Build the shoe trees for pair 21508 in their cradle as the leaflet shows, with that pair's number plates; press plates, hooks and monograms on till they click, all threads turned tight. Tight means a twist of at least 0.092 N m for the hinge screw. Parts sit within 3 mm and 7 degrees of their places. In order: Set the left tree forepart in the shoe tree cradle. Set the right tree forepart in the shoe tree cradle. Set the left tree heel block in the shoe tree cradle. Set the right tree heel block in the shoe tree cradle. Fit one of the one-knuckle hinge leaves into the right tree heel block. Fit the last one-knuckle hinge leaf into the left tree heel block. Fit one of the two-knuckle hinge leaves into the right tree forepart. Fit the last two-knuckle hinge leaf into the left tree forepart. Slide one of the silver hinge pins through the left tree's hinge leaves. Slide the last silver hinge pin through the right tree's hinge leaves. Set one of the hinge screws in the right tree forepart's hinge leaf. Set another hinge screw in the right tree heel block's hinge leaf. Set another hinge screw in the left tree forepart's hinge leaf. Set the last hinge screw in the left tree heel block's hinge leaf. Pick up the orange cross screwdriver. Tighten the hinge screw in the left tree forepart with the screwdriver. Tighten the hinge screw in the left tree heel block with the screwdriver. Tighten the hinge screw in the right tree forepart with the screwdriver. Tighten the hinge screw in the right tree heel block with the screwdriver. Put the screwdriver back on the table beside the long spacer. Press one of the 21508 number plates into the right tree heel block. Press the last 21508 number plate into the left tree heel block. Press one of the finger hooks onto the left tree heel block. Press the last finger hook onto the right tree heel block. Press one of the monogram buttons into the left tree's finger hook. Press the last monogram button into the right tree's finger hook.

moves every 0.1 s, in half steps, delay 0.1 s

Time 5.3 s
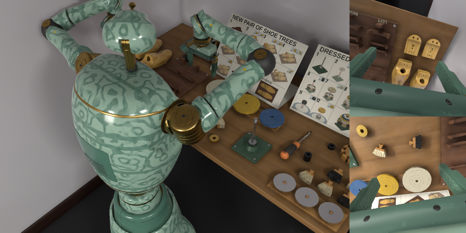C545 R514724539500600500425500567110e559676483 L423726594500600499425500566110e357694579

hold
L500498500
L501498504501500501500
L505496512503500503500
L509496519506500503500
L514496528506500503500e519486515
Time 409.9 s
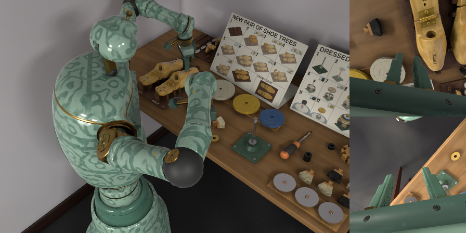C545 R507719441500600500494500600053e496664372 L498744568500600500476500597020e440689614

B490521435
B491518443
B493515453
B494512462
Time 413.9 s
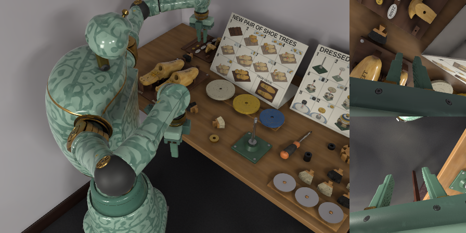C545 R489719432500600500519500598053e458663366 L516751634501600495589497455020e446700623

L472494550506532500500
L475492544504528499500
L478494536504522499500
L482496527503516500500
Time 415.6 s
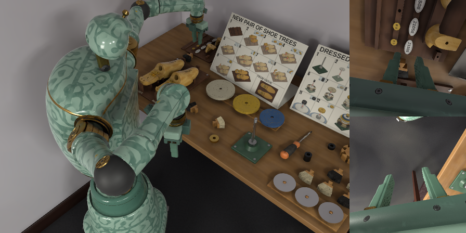C545 R489719432500600500519500598053e458663367 L511767652499600500573500431027e446700623

L504526504
hold
hold
hold
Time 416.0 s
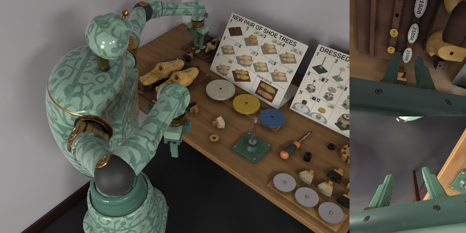C545 R489719432500600500519500598053e458663367 L512772653500600500573500431027e449702623

hold
hold
L501498501
hold
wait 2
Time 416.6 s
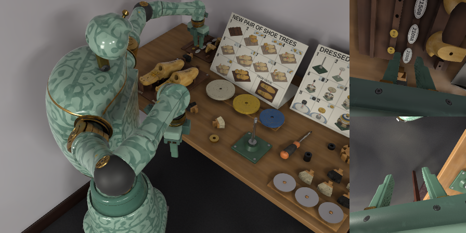C545 R489719432500600500519500598053e458663367 L513772653500600500573500431027e449702623

L495514494
L492528491499502501500
L493534493
L497532497
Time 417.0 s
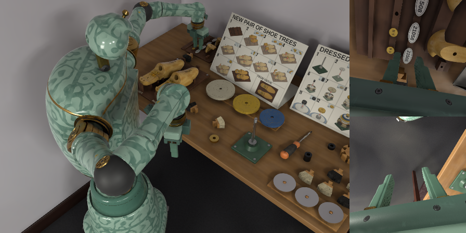C545 R489719431500600500519500598053e458663367 L512775652499600500572500431027e449702623

L499520499
hold
hold
L499498499500500500481
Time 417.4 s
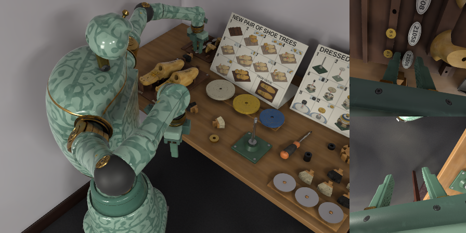C545 R489719432500600500519500598053e458663367 L511780652499600499572500431027e450703622

hold
hold
hold
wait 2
L500484500
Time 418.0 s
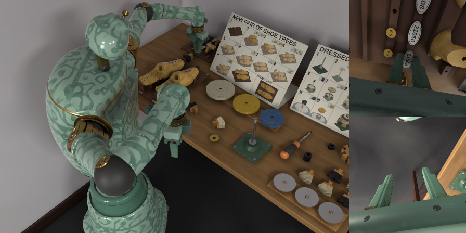C545 R489719432500600500519500598053e458663367 L511779651499600499572500431017e450703622

L499470501
L499466501
L499472501
L500482500
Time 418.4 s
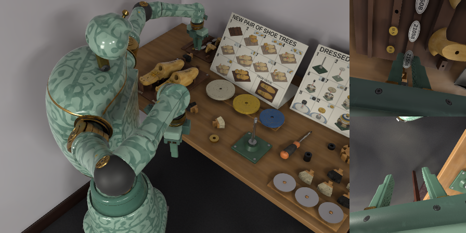C545 R489719431500600500519500598053e458663367 L511774652499600500572500431017e448702623

hold
hold
hold
B497498500
B488493499
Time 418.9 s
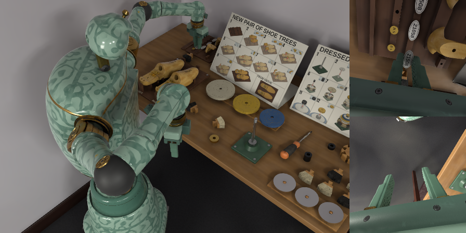C545 R489719432500600500519500598053e458663367 L511773652499600499572500431017e448701623

B477486499
B467479500
B460475500
B459474500
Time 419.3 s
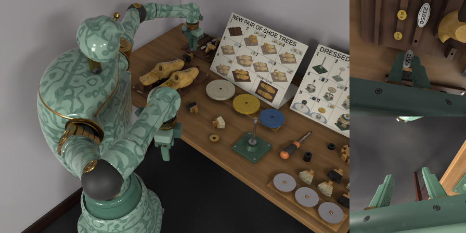C545 R480719427499600500519500598053e448663362 L503773647499600499572500431017e439702618

B463477500
B471482500
B482489500
hold
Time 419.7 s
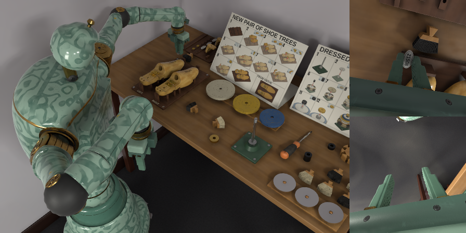C545 R463719419500600500519500598053e432663354 L486772639499600500572500431017e423701611

hold
hold
hold
hold
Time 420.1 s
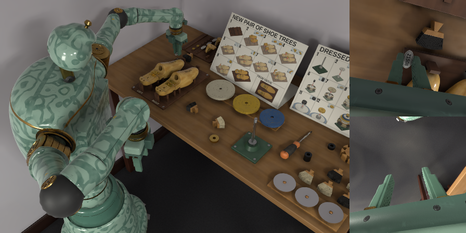C545 R462719419499600500519500598053e430663354 L485773639499600499572500431017e421702610

hold
hold
L499478496500498500500
L498456489500494500500
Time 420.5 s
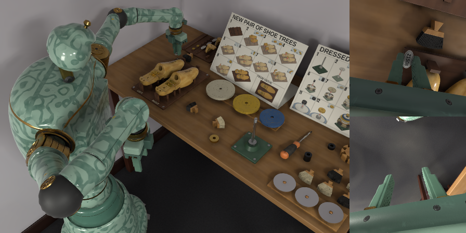C545 R462719419500600500519500598053e430663354 L484773639499600499572500431017e421702610

L494450470500482500500
L492456450500470500500
L489456426499456501500
L486456407499446501500
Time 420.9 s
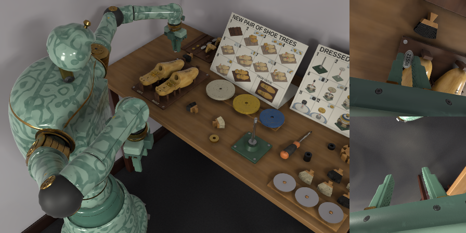C545 R462719419500600500519500598053e430663354 L484764633500600500580500440017e416699610

L484462396499438501500
L484472393497436503500
L484482390497434503500
L485488389497434500500e492496500
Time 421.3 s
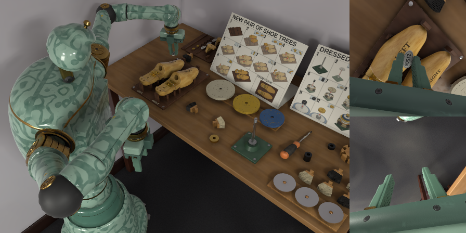C545 R462719419499600500519500598053e430663354 L481756612500600501598500479017e409695611

L484494387497432500500
L484498387497432503500
L484508387497434503500
L485516389499436501500
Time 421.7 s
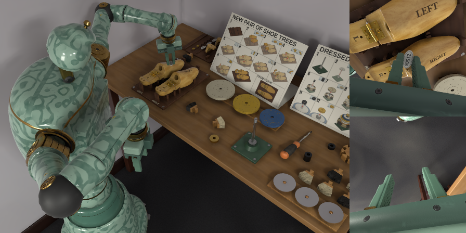C545 R462719419500600500519500598053e430663354 L478754589500600500596500527017e409694610

L485528400499442501500
L487536417496452501500
L493536444497468500500
L497526470499482501500
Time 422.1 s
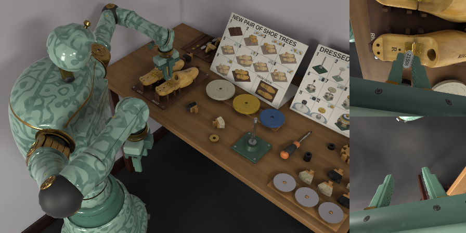C545 R462719419500600500519500598053e430663354 L475759569499600500577500564017e417697610

L496514487
L499504496499498499500
hold
hold
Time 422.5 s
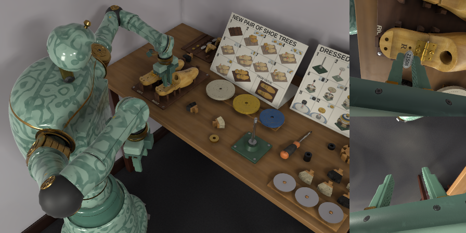C545 R462719419500600500519500598053e430663354 L474763565499600499572501570017e419698610

hold
hold
L497500500
hold
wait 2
